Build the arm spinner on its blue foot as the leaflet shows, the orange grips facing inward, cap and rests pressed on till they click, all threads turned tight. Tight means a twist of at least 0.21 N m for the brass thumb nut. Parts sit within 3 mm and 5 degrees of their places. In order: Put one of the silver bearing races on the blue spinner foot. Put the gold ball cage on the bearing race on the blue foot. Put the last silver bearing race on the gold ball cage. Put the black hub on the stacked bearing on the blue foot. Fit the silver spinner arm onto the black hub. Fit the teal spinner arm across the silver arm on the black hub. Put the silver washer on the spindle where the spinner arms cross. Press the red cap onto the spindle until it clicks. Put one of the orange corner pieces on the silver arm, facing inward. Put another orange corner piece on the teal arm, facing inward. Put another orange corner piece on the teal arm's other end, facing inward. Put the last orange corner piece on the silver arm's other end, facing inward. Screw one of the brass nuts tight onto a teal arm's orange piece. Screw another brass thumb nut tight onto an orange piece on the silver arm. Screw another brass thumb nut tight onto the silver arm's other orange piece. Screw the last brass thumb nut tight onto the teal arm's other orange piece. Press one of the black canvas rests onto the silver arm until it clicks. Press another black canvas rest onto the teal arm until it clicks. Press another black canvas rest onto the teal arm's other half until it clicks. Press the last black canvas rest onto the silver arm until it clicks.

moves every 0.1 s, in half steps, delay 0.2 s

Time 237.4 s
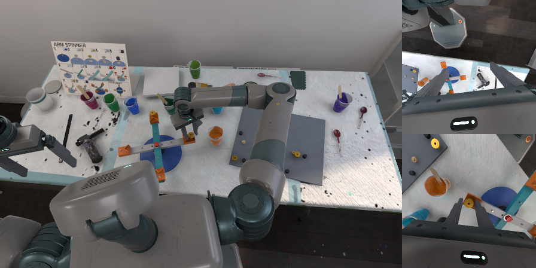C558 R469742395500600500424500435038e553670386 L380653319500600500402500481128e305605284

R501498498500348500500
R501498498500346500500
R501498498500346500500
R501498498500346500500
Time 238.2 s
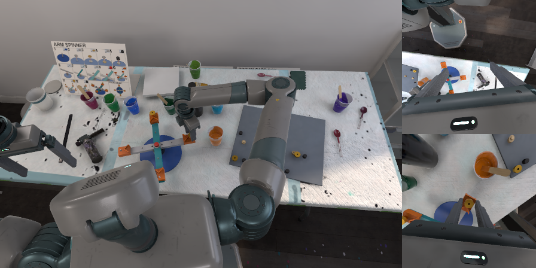C558 R469742395500600500570500428038e553664387 L380653319500600500402500481128e305605284

R502500497500348500500
R501498498499346502500e498480503
R501498498499346502500
R503498499499346502500
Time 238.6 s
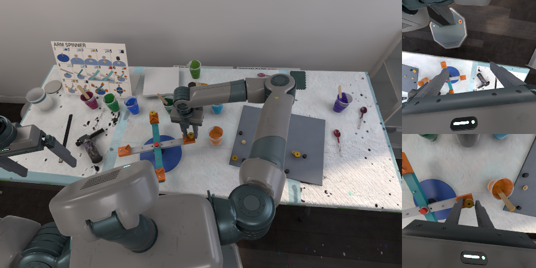C558 R469742395501600500600499501038e552662388 L380653319500600500402500481128e305605284

R503498499500346500500
R503498499502348501500
R501498498500354500500e496486502
R501498498500392500500
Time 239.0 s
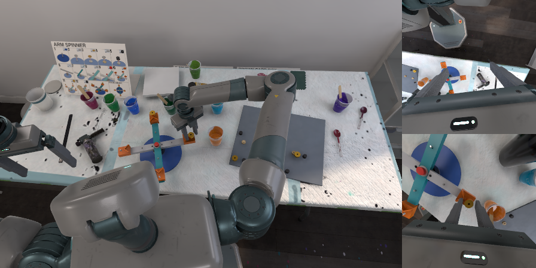C558 R469742395500600500574500567038e552659388 L380653319500600500402500481128e305606284

hold
hold
hold
hold
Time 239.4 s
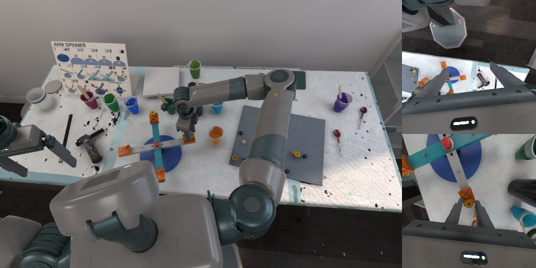C558 R469742395501600500528500596038e551658388 L380653319500600500402500481128e305605284

hold
R502498497500500500462
hold
hold
hold
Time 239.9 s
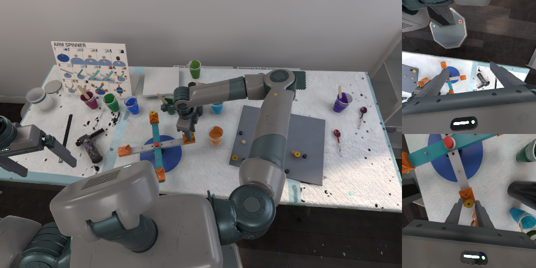C558 R469742395501600500526500597026e551657388 L380653319500600500402500481128e305605284

R504498498499506502500
R504498498499544502500
R503498499500590500500
R501498498500626500500e503510499
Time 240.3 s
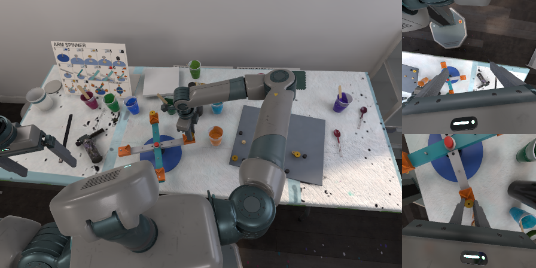C558 R469742395500600500531500595026e552658388 L380653319500600500402500481128e305605284

R501498498500644500500
R501498498500650500500
R501498498500652500500
R501498498500652500500
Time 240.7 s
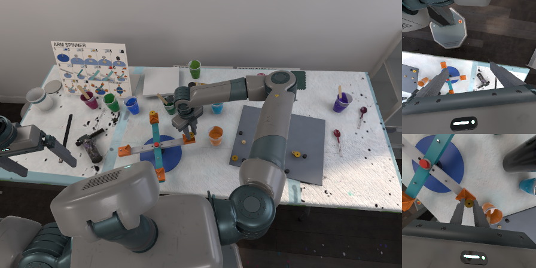C558 R469742395500600500585500553025e552660388 L380653319500600500402500481128e305606284

R501498498500652500500e501512498
R501498498500652500500
R501498498500654500500
R503498499500654500500
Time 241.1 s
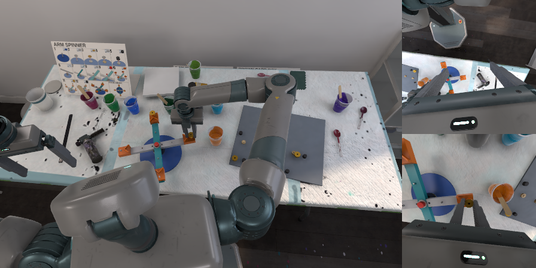C558 R469742395500600500597500475025e553662388 L380653319500600500402500481128e305606284

R503498499500654500500
R504498498500652500500
R504498498500652500500e499518497
R504498498500652500500
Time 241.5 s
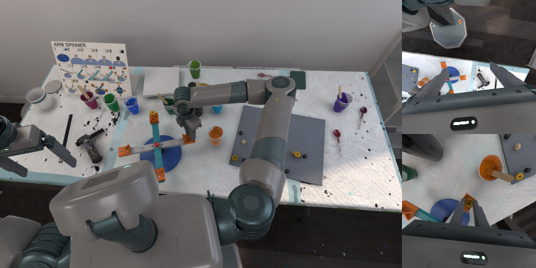C558 R469742395500600500557500418025e553664387 L380653319500600500402500481128e305605284

R503498499500654500500
R503498499500654500500e499518497
R503498499500654500500
R504498498500654500500
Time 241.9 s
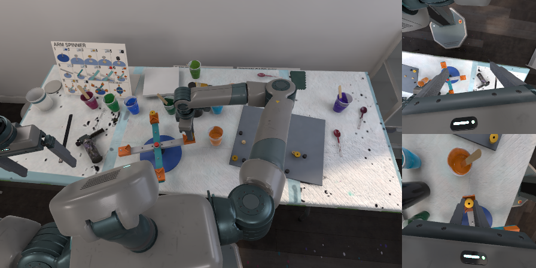C558 R469742395500600500469500405025e553668387 L380653319500600500402500481128e305605284

R504498498500652500500
R504498498500652500500e499516497
R503498499500652500500
R503498499500654500500
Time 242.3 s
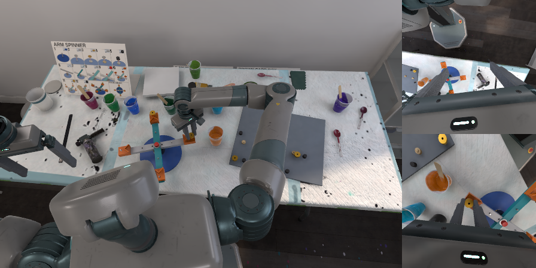C558 R469742395500600500410500457025e553671386 L380653319500600500402500481128e305605284

R501498498500654500500
R501498498500654500500
R501500498500652500500e496524495
R501500498500652500500
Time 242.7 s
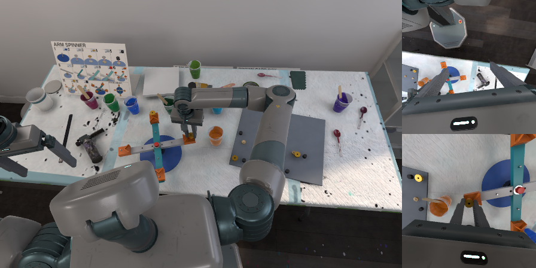C558 R469742395500600500404500527025e553673385 L380653319500600500402500481128e305606284

R501500498500646500500
R501498498500608500500
R501498498500564500513
hold
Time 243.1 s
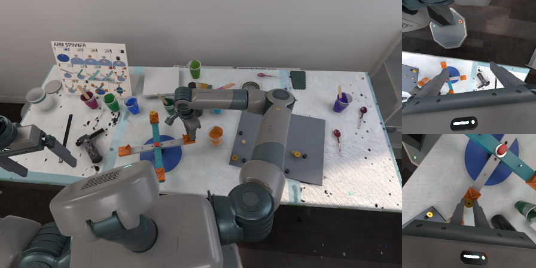C558 R469742395500600500458500591025e553678384 L380653319500600500402500481128e305605284

hold
hold
hold
hold
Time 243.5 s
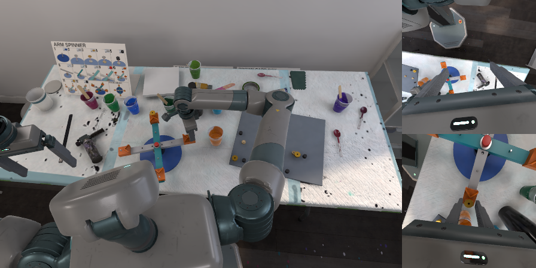C558 R469742395500600500469500595038e553679384 L380653319500600500402500481128e305605284

R501500498500492500500
R501500498500456500500
R501500498502416501500e500482504
R501498498502380501500
R501498498502364501500
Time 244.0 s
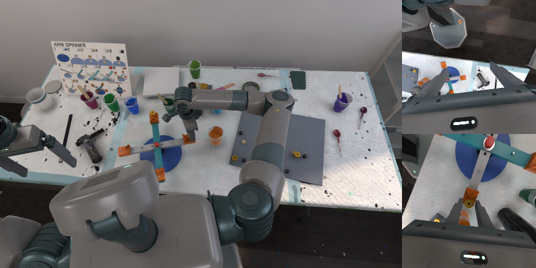C558 R469742395500600500460500591038e553679384 L380653319500600500402500481128e305605284

R501496498500358500500
R501498498500356500500
R501498498500354500500e499474506
R503498499500354500500
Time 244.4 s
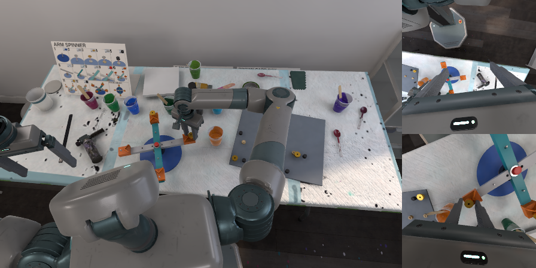C558 R469742395500600500406500535038e553675385 L380653319500600500402500481128e305605284

R501498498500354500500
R502498497500354500500
R501498498500354500500
R501498498500354500500e497480505
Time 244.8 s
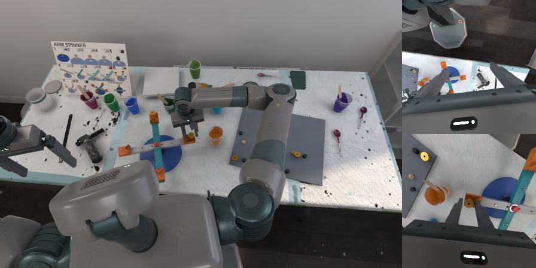C558 R469742395500600500409500459038e553671386 L380653319500600500402500481128e305605284

R503498499500354500500
R503498499500354500500
R502498497500354500500
R501498498500354500500e497478505
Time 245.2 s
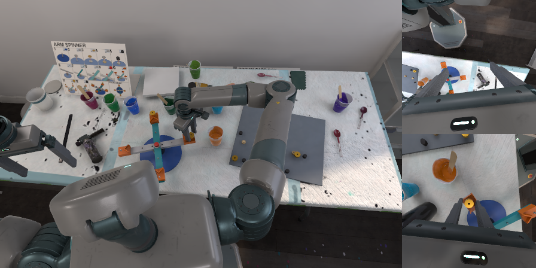C558 R469742395500600500464500407038e553668386 L380653319500600500402500481128e305605284

R501498498502354501500
R503498499502356501500
R501498498500356500500
R501498498500356500500
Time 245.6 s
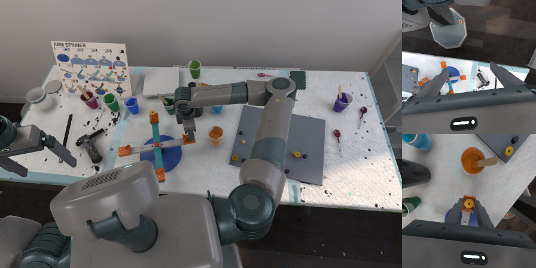C558 R469742395500600500531500405038e553666387 L380653319500600500402500481128e305606284

R501498498500354500500e495480504
R501498498500354500500
R501498498500354500500
R501498498500354500500
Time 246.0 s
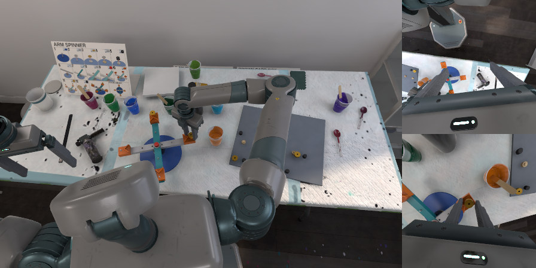C558 R469742395500600500593500462038e553662388 L380653319500600500402500481128e305606284

R503498499500354500500
R503500499500362500500e496486502
R501498498499398502500
R501498498499440502500
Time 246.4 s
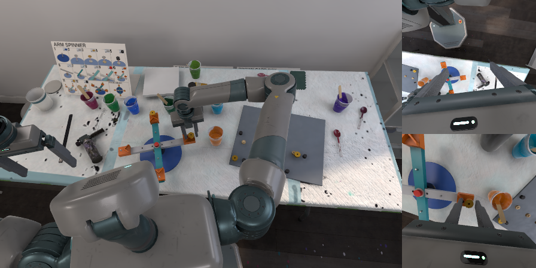C558 R469742395501600500593499538038e552660388 L380653319500600500402500481128e305606284

hold
hold
hold
hold
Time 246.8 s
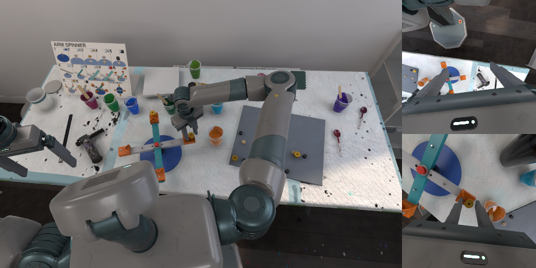C558 R469742395500600499580500561038e552659388 L380653319500600500402500481128e305605284

R501498498502500501462
hold
R502498497
hold
R502498497500506500500
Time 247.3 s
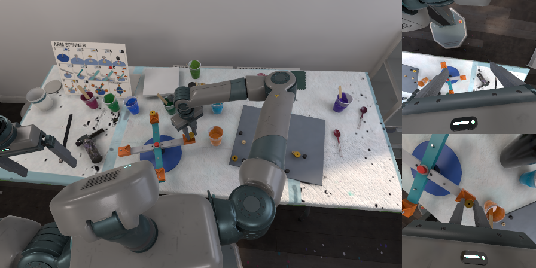C558 R469742395500600500580500561027e552659388 L380653319500600500402500481128e305605284

R501498498500542500500
R501498498500584500500
R501498498500620500500
R501498498500638500500e498514499
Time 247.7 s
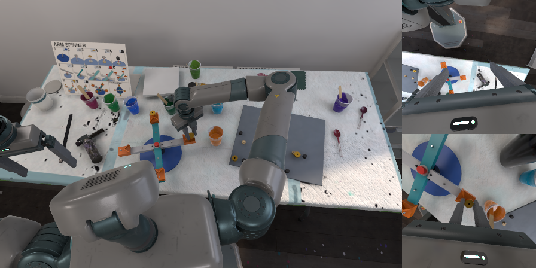C558 R469742395500600500585500553027e552660388 L380653319500600500402500481128e305605284

R501498498500644500500
R501498498500646500500
R501498498500646500500
R501498498500646500500e501514498
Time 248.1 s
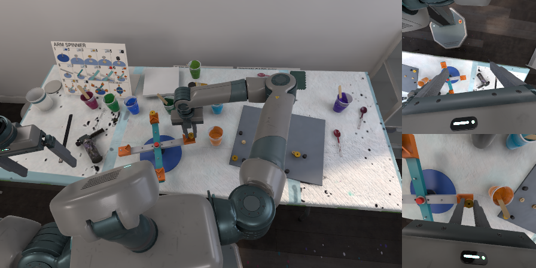C558 R469742395500600500599500484027e553662387 L380653319500600500402500481128e305605284

R501498498500646500500
R501498498500646500500
R501498498500646500500
R501498498500646500500e501514498
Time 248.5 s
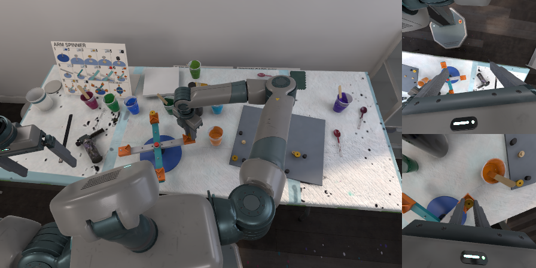C558 R469742395500600500559500419027e553664387 L380653319500600500402500481128e305605284

R501498498500646500500
R501498498500646500500
R501498498500646500500
R501498498500646500500
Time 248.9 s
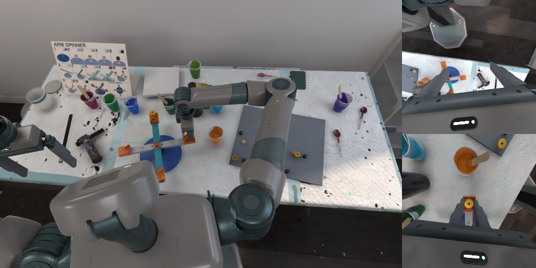C558 R469742395500600500486500401027e553667387 L380653319500600500402500481128e305606284

R501498498500646500500
R501498498500642500500e499516497
R501498498502618501500
R503498499502590501500
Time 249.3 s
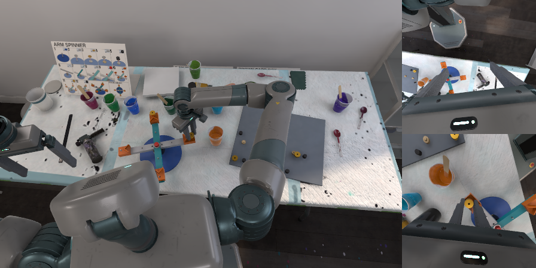C558 R469742395500600500427500432027e553670386 L380653319500600500402500481128e305606284

R504498498500566500500
R501498498500496500500
hold
hold
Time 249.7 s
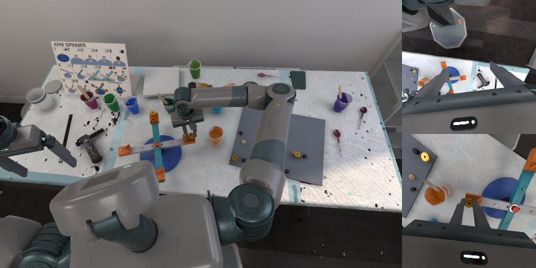C558 R469742395500600500401500484025e553672386 L380653319500600500402500481128e305605284

hold
hold
R502498497500512500500
R502498497500526500500
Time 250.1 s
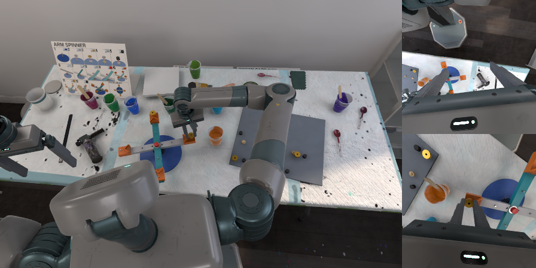C558 R469742395500600500404500472025e553671386 L380653319500600500402500481128e305605284

R501498498500540500500
R502498501500546500500
R502498501500540500500
R502498501502532501500
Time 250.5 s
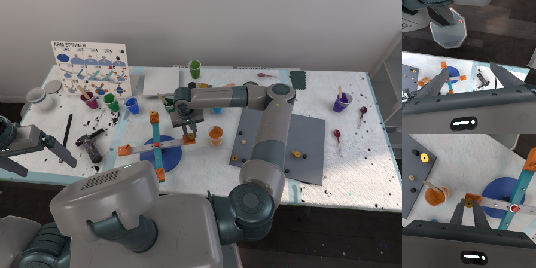C558 R469742395500600500401500484025e553672386 L380653319500600500402500481128e305605284

R500498500502524501500
R501498498500496500500
hold
hold
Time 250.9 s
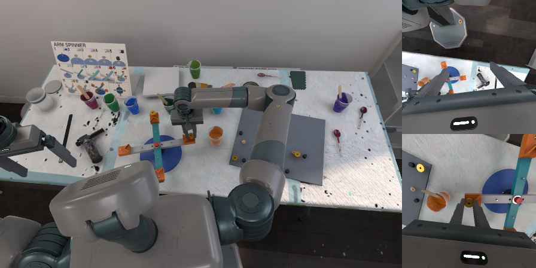C558 R469742395500600500400500500025e553673386 L380653319500600500402500481128e305605284

hold
hold
R502498497500508500500
R502498497500518500500
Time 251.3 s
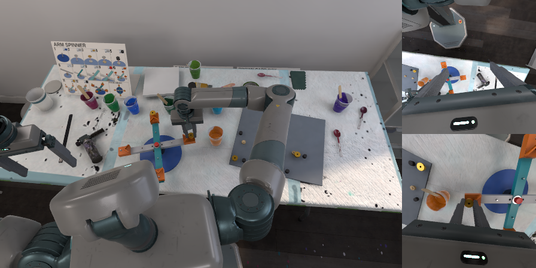C558 R469742395500600500400500496025e553673386 L380653319500600500402500481128e305605284

R502498497500520500500
hold
hold
hold
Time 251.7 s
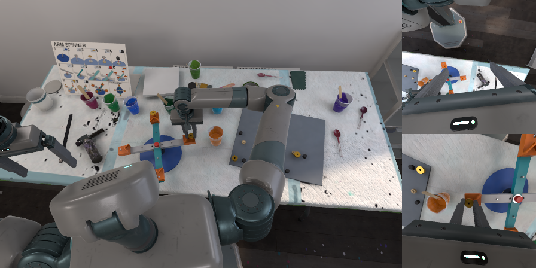C558 R469742394500600499400500502026e553673386 L380653319500600500402500481128e305605284

hold
R502498501500504500515
hold
R500498500500502500500
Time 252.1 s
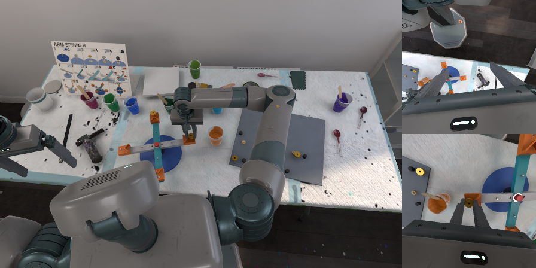C558 R469742394500600499400500504041e553673385 L380653319500600500402500481128e305605284

R501498498
hold
R501486498
R504472498
R516454496
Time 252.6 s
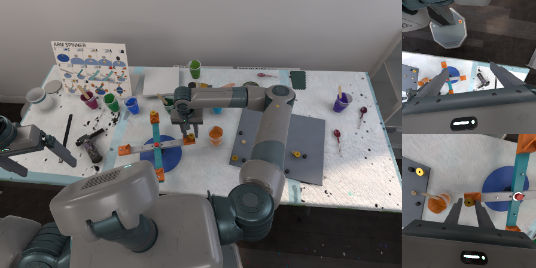C558 R469742395500600499400500504040e553673386 L380653319500600500402500481128e305605284

R536442494500498500500
R577448488500494500500
R617462483500486500500
R650478478500476500500e640472432
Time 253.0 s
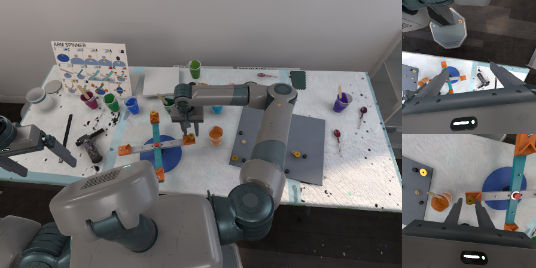C558 R471737394500600499400500504040e555670385 L380653319500600500402500481128e305605284

R668488476500466500500e653470414
R676494474500460500500
R676498474500456500500
R677498472498454499500
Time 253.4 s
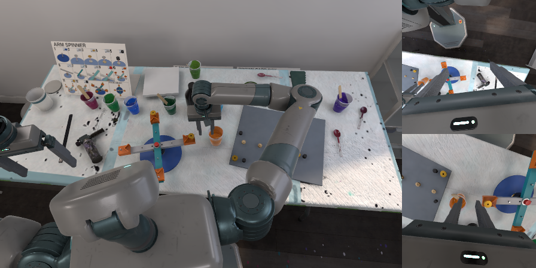C558 R494732392500600500400500491040e580665373 L380653319500600500402500481128e305606284

R676498474498454499500
R676498474498454499500
R676498474500454500500
R676500474501454498500
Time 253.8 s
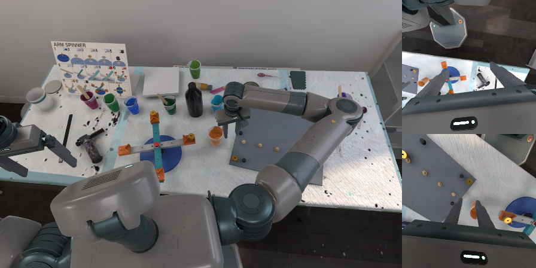C558 R521732388500600500405500467040e602661353 L380653319500600500402500481128e305606284

R676498474501454498500
R676500474501454498500
R676502474501454498500
R674514473501454498500
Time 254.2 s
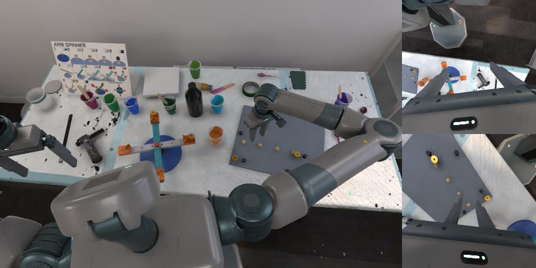C558 R548732385500600500416499445040e616657330 L380653319500600500402500481128e305606284

R669530474501454498500
R651558476501458498500
R631582480501464498500
R598600484501472498500
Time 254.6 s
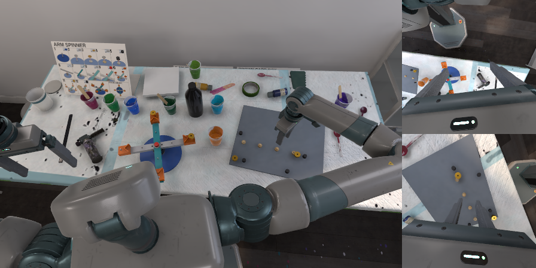C558 R571734382500600500430499429040e621653315 L380653319500600500402500481128e305606284

R567606489501482498500
R539598493501490498500
R519586495
R508566495
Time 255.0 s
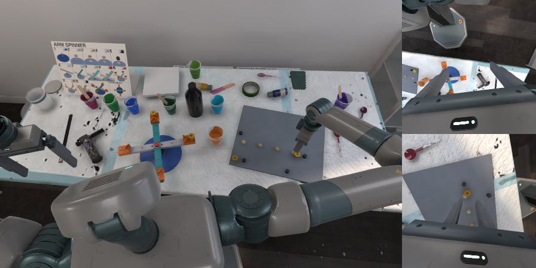C558 R590750379500600499443499418040e623652308 L380653319500600500402500481128e305606284

R502548497
R499528497
hold
hold
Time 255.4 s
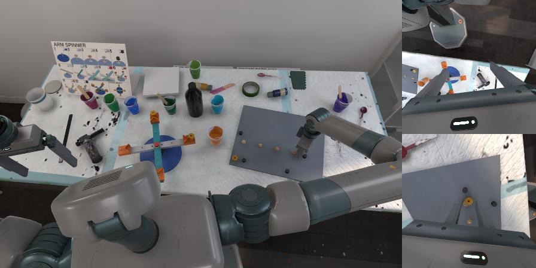C558 R592761379500600500444500417040e622654311 L380653319500600500402500481128e305606284

hold
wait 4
R497496498
hold
hold
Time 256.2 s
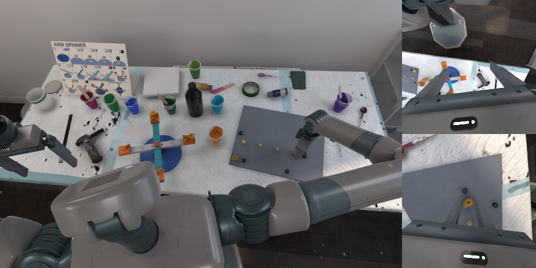C558 R591762379500600500444500417040e622654311 L380653319500600500402500481128e305606284

hold
hold
R498484499
R498472499500502500500
R500464500500516500500
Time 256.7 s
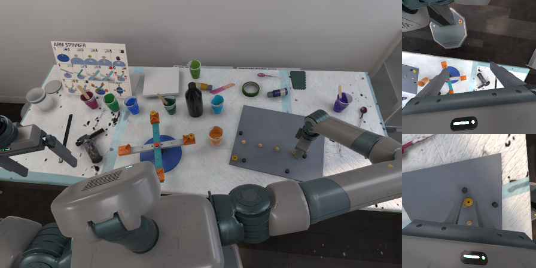C558 R591762379500600500444500417040e622654311 L380653319500600500402500481128e305606284

R500470500500532500500
R500490500500536500500
R498514499500530500500
R498526499500518500500
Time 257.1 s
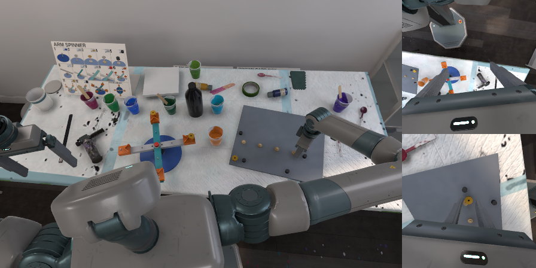C558 R591758379500600500437500422040e623653310 L380653319500600500402500481128e305606284

R498528499
R499518497
hold
hold
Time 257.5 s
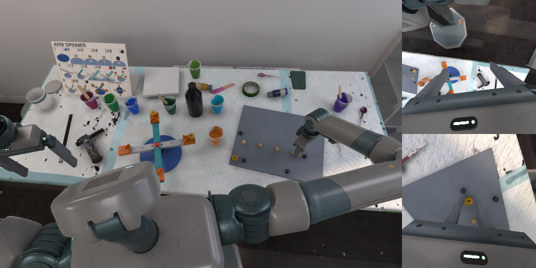C558 R591761379500600500429500429040e622654311 L380653319500600500402500481128e305606284

hold
hold
R498508499
R500518500500502500500
R500522500
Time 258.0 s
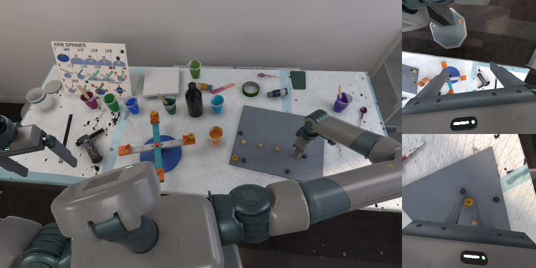C558 R591762379500600500429500430040e622654312 L380653319500600500402500481128e305606284

R500520500
R499512497
R499506497
hold
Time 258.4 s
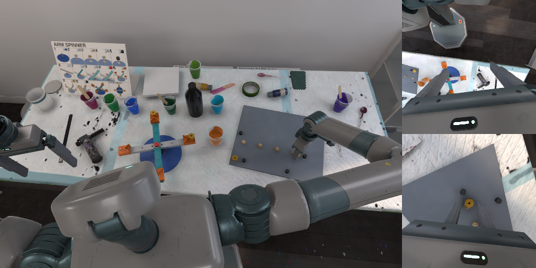C558 R591766380500600500428500430040e622655313 L380653319500600500402500481128e305606284

hold
hold
R498498499500500500460
hold
hold
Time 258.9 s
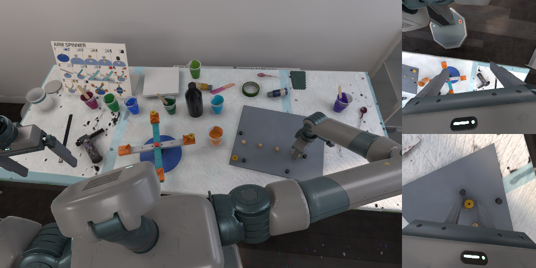C558 R591766380500600500428500430038e622655313 L380653319500600500402500481128e305606284

hold
R499490497
R499478497
R498454496
R495426497
